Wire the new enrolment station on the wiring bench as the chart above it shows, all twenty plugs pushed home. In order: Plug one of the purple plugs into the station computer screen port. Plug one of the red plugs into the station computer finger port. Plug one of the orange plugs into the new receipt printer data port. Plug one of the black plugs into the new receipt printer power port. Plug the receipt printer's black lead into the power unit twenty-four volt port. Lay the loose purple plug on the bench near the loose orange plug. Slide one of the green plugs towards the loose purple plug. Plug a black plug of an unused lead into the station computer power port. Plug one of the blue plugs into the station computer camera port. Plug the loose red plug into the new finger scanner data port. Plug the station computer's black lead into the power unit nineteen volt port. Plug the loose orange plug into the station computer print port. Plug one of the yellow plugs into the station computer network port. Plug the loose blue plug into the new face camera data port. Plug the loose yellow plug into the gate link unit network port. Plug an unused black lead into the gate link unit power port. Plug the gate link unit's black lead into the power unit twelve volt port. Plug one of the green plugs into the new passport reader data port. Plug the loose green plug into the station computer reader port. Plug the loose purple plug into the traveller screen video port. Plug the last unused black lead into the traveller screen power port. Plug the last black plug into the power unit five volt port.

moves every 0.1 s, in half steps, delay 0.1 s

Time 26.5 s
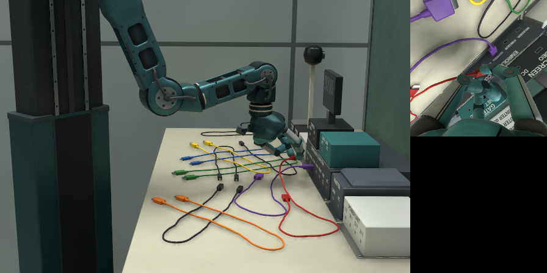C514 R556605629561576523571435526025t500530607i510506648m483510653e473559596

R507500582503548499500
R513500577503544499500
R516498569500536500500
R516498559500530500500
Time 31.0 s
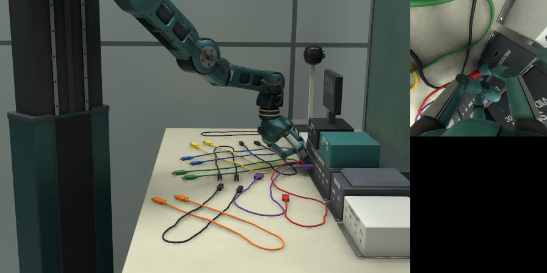C514 R568616655564577491576436487024t500529606i510506647m482511653e494538621

Ri507504499m498501498
Ri507504498m499501497
Ri507504500m499500499
Ri504502502m500500501
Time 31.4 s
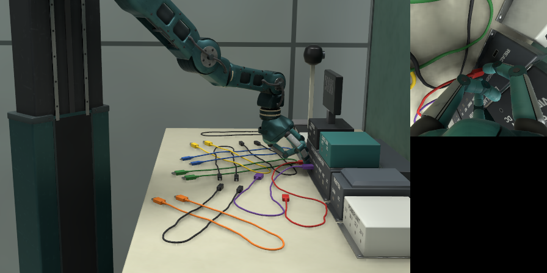C514 R568616655564577491575436487031t500530607i516509646m480511651e495538621

Rm501500502
Ri500500503
Ri499499502
hold
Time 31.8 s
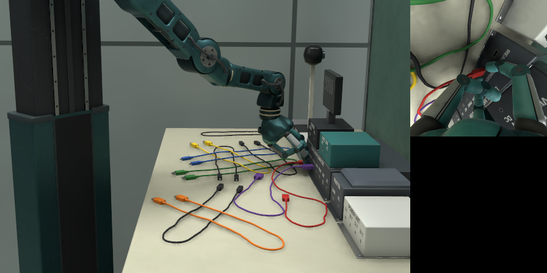C514 R568615655564576491575436487035t500530606i521512648m480511652e495538621

Rm502499500
hold
R498500499500498500500m503499500
R493502495500490500500
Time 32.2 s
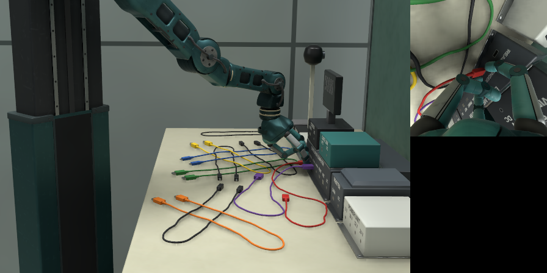C514 R568616655564577491575436487033t500530607i520511649m481511653e495538621

R488506492497480501500
R484508492497478501500
R487504494498480499500m500500499
R492502497500488500500m499501500
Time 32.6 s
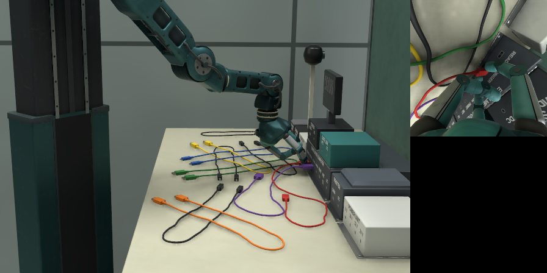C514 R566617654564577498577436497032t500530606i520511649m483510653e491542618

Ri500500501
Ri499500502
Ri499500502
Ri493496501m507496501
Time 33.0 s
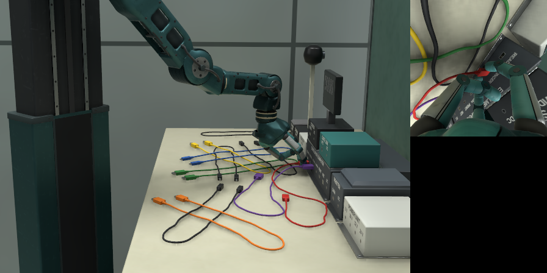C514 R565617654564577501577436500033t500530607i520511651m482510653e490544616

Ri487492495m515491492
Ri486492493m515491492
Ri485491491m515491491
Rm515491491
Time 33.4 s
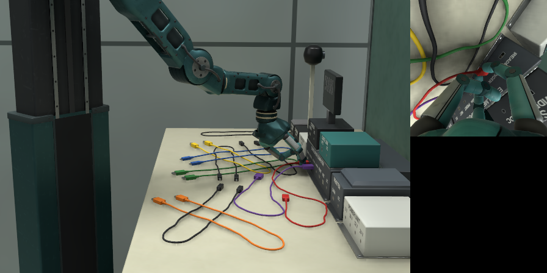C514 R566617654564577501577436500025t500530606i515509650m486508652e490544616

R498500499i485491491
hold
hold
hold
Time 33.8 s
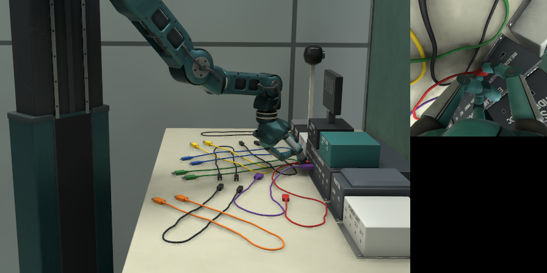C514 R566617654564577501577436500025t500530607i514508650m486508652e490544616

hold
R510500500
R520500499
R524496500
R526496501
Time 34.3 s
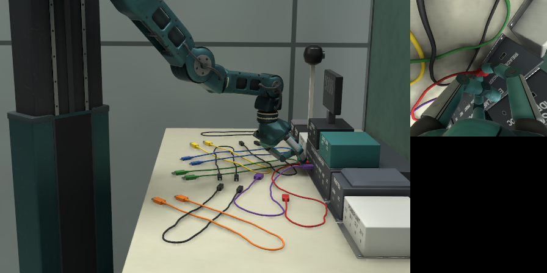C514 R566617654564577501577436501025t500530607i514508649m486508651e492542617

R528496502
R528496502
R526496501
hold
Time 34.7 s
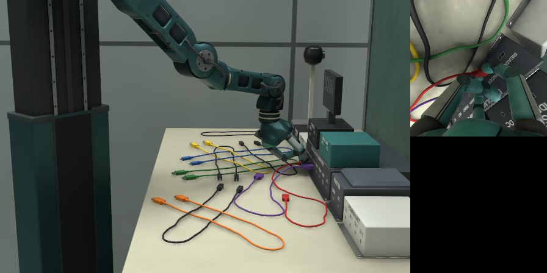C514 R568617654564577501577436501025t500530606i514508649m486508651e494540618

hold
hold
R503498499
R493498500
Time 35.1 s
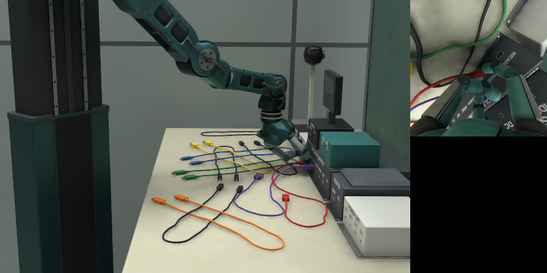C514 R569617654564577501577436501025t500530607i514508649m486508651e495539618

R493498500
hold
hold
R498500499
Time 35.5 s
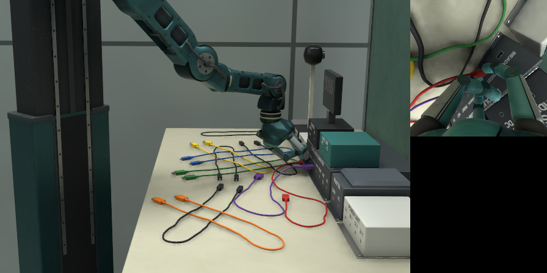C514 R568617654564577501577436500025t500530606i514508650m486508652e492542617

R501500498
R506500499
R510498500
R513498502
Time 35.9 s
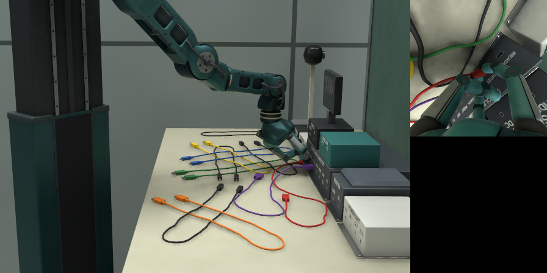C514 R568617654564577501577436500025t500530607i514508649m486508652e493541618

R516498501
R517498500
hold
hold
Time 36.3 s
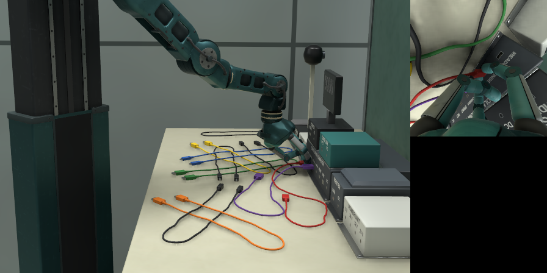C514 R569617654564577501577436501025t500530606i513508649m486508652e495539619

R512498501
R500498500
R488498499
R488498499
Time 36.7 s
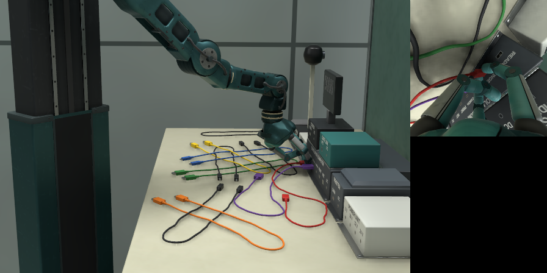C514 R569617654564577501577436500025t500530607i514508649m486508652e495539618

hold
Rt500499499
R491500499
Rt500499500i503502499m496502500
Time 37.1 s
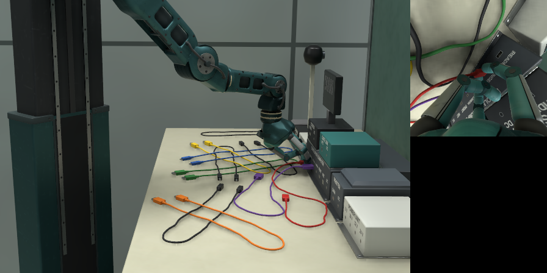C514 R569617654564576501576436500025t500530606i514508650m486508652e493541617

Rt500500501i507504499m493504500
Rm492505499
Ri507504498
Ri503502502m499500501
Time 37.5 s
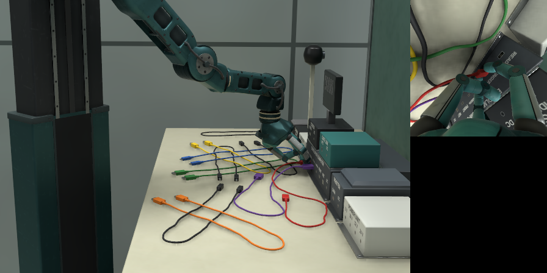C514 R568617654564577501577436500032t500529607i519511649m481511652e492542617

Ri500500503m502499501
Ri496498502m503498501
Ri497498502
hold
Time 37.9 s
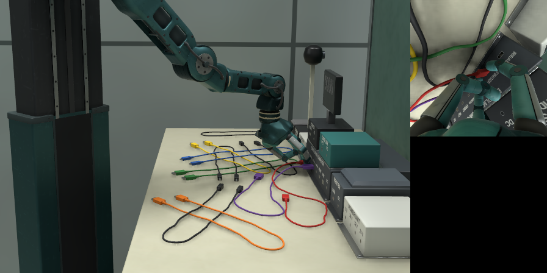C514 R568617654564577501577436500035t500529607i521512651m480512652e492542617

hold
hold
R497490501
R491480499
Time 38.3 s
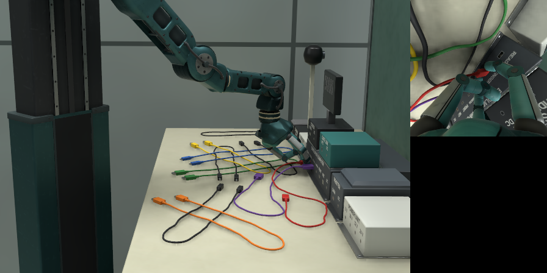C514 R568617654564577501577436500033t500529607i519511652m481511652e492542617

R483470493500494500500
R474468482500486500500
R462468464500476500500
R448472448498464499500
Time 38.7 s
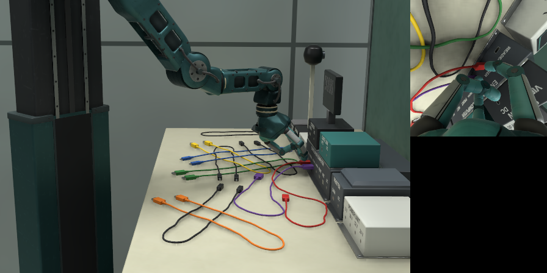C514 R565611652564577504577436504032t500529607i519511652m481511652e487547614

R439476434498454499500
R431480427500448500500
R428488424500446500500
R430492426498446499500
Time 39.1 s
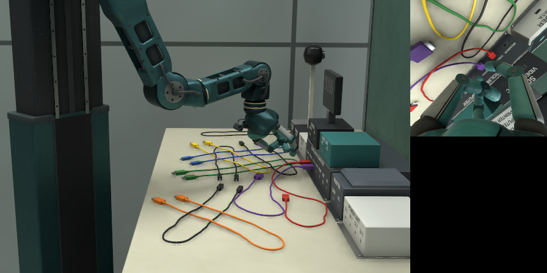C514 R553606641560577523572436526032t500529607i519511652m481511652e473558600

R433496428498448499500
R435500432500450500500
R441504438499454502500
R446508444497458501500
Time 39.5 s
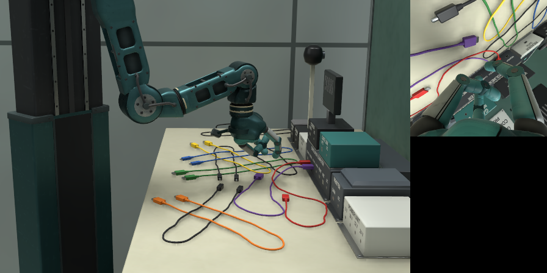C514 R538605627548576543557435550032t500529607i519511652m481511652e460563589

R455512452498462499500
R461514461500468500500
R470514470500476500500
R477512477500482500500
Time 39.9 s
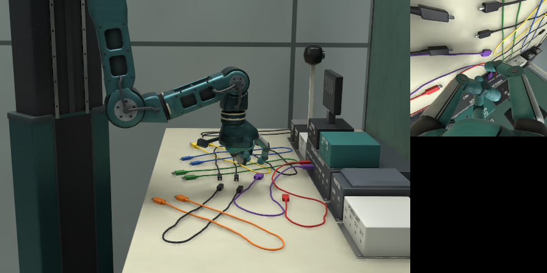C514 R528607617535576554542435564032t500529607i519511652m481511652e452564585

R487508487
hold
hold
hold
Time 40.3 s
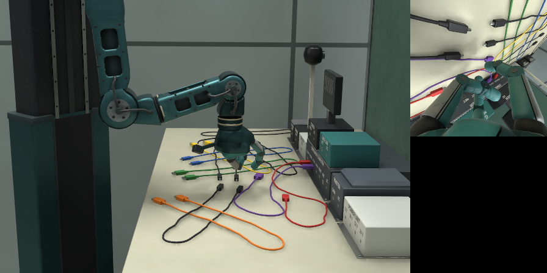C514 R525608614530576557536435567032t500529607i519511652m481511652e449564585

B500500501
B500500511
B501500528
R499500502500498500500 B501500546
B500500555
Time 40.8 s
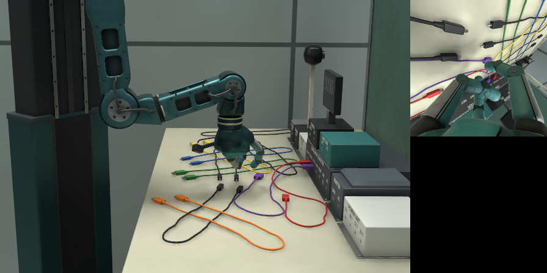C514 R524608617529576558534435568032t500529607i519511652m481511652e450564585

B500500552
B501500537
B501500518
hold
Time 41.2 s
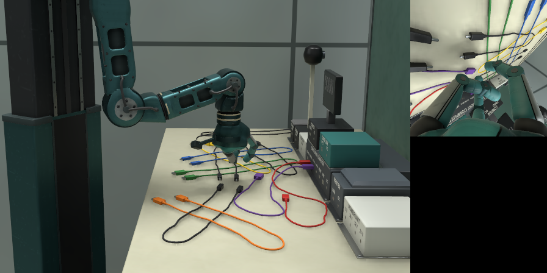C514 R521609630520576561524436573032t500529607i519511652m481511652e451564588

R502500497
hold
hold
hold
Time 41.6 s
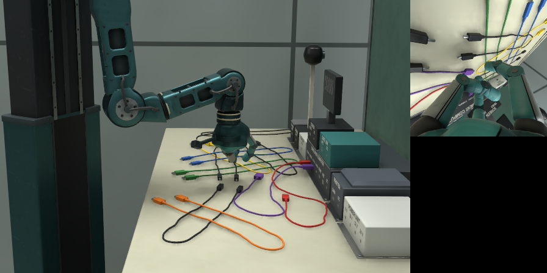C514 R521608630519576562523435573032t500529607i519511652m481511652e452564588

hold
hold
hold
R492500487500492500500
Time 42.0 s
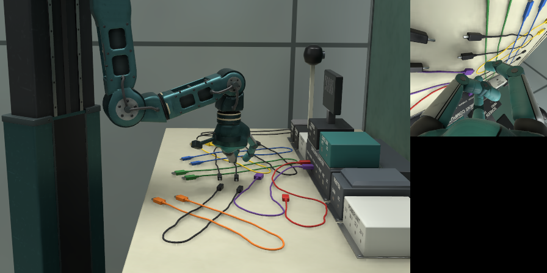C514 R521608630519576562523435573032t500529607i519511652m481511652e452564588

R482502473500482500500
R470504455500472500500
R462504445500464500500
R455506435500456500500
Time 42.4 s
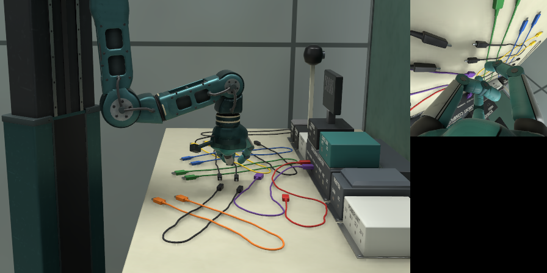C514 R516609624510576564513435575032t500529607i519511652m481511652e449564587

R455506431498452499500
R452506429498450499500
R449506429497450501500
R447506428499448502500
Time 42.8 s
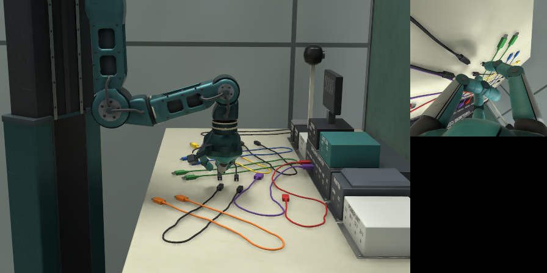C514 R506610610489576564487435575032t500529607i519511652m481511652e445565587

R449506429499448502500
R451506433500450500500
R454506440498454499500
R460504449498462499500
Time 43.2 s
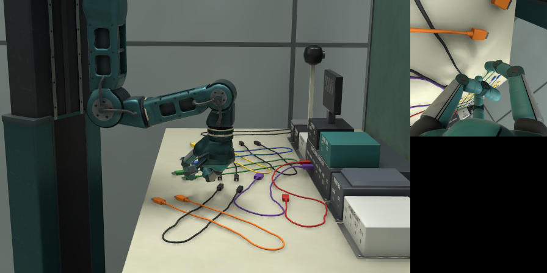C514 R495611595468576556462435566032t500529607i519511652m481511652e443564587

R469502457497468501500
R475502469499476502500
R483502479500482500500
R491502489500490500500
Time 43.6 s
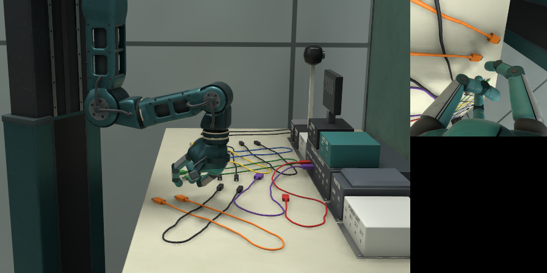C514 R489612587457576548449435557032t500529607i519511652m481511652e442564588

hold
hold
R500500500
R500502500
R500514500
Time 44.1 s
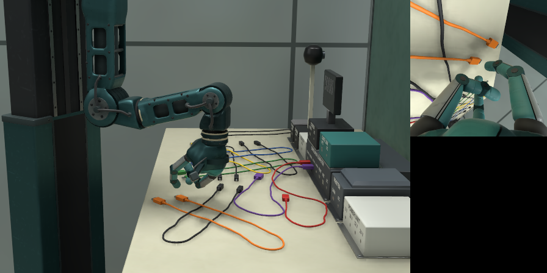C514 R488612586456577547447436556032t500529607i519511652m481511652e442564588

R497526501
R496532502
R499532502
R500528500
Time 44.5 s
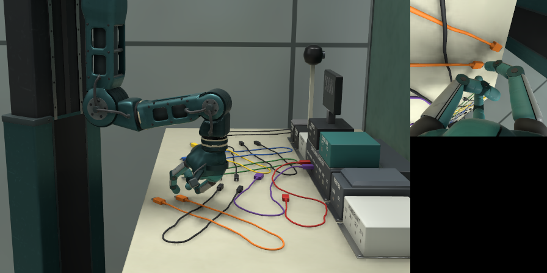C514 R488616586455576547447435555032t500529607i519511652m481511652e441564589

R500520500
R500510500
hold
hold
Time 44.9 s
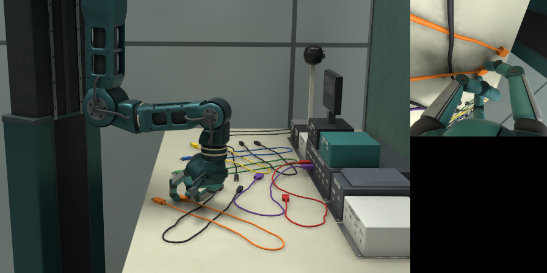C514 R488621586456576547447435555032t500529607i519511652m481511652e441564589

R500500500
Ri493496501m508495500
Ri485491493m515491492
Ri485491492m515491492
Ri485491491
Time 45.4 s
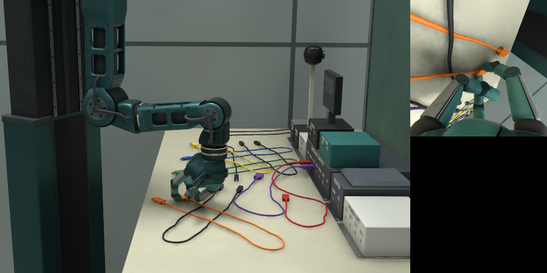C514 R488620586456576547447436555025t500529607i515508652m486508652e441564589

Ri485491491
hold
hold
hold
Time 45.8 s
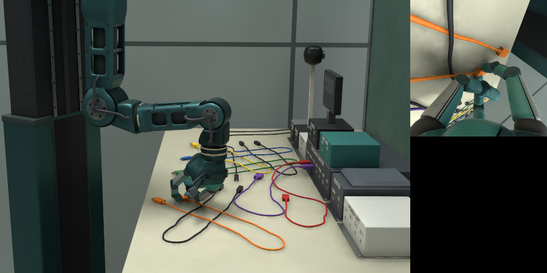C514 R488620586456576547447436556025t500529607i514508651m486508651e441564589

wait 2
R503484499
R506468499500504500500
R521466495500520500500
R538476490500538500500
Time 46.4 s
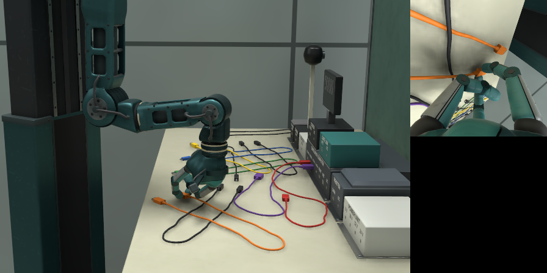C514 R488617586456577547448436556025t500529607i513507650m485509651e441564588

R553484486502554501500
R562488484502562501500
R566490485502564501500
R565490486503564499500
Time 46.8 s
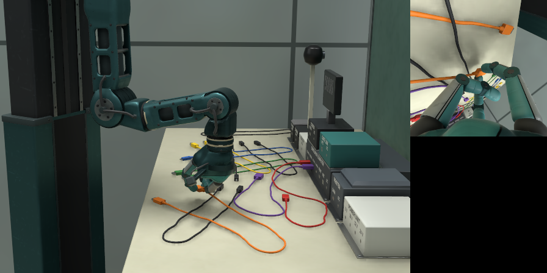C514 R498614584474576560470435570025t500529607i513507650m485509651e447565587

R564490488501564498500
R563490490500566500500
R564490491500566500500
R566490489501566498500
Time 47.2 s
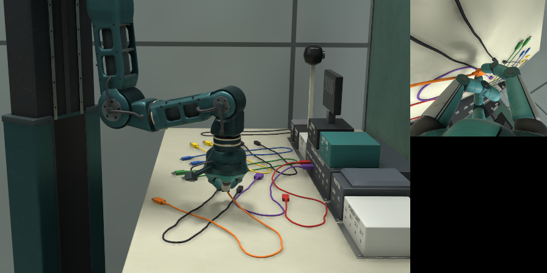C514 R513611582504575566504434575025t500529607i513507650m485509651e452564585

R566490492501564498500
R565490493501564498500
R565488493501564498500
R567488495501566498500
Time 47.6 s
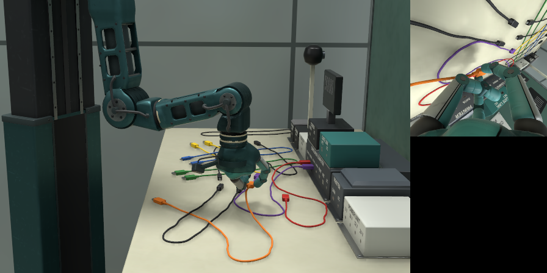C514 R527610580533575558536434566025t500529607i513507650m485509651e454564584

R565490496501564498500
R565492496501564498500
R565490496501562498500
R564490498501560498500
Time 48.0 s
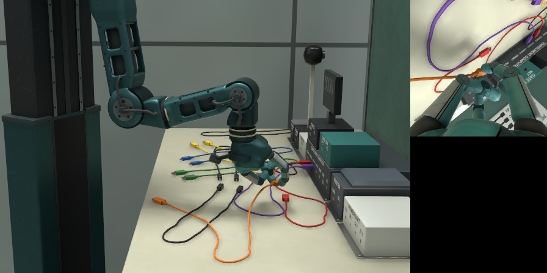C514 R541607578555574538561433543025t500529607i513507650m484509651e458564583

R560490497501556498500
R553492497501550498500
R546492497499542497500
R537494499501534498500
